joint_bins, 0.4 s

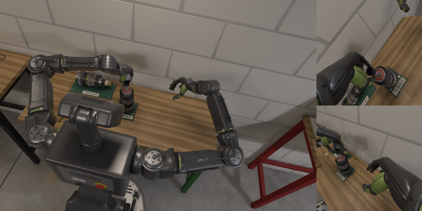R joints 86 72 -62 105 112 -69 23, 449 -242 1061, -16 49 -86, 93 36 2, 46, tips 15 17 124, 24 77 125, 6 77 126, -10 41 66, -21 39 60. L joints 103 29 -82 108 74 -79 58, 473 13 1027, 1 0 -100, -91 41 -1, 20, tips 15 -23 124, 15 -71 126, 6 -45 63, -10 -43 56, -22 -42 51. Torso joints 342. Base. Camera -280 -214 1895, 60 3 -80, 20 -97 12

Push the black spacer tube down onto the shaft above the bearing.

128 128 128 128 128 128 128 122 128 128 128 128 128 128 128 128 128 128 128 128 128 128 128 131 127 131 125 133 125 125 53 128 128 128 128 128 128 128 129 136 128 130 133 129 130 133 128 128 128 128
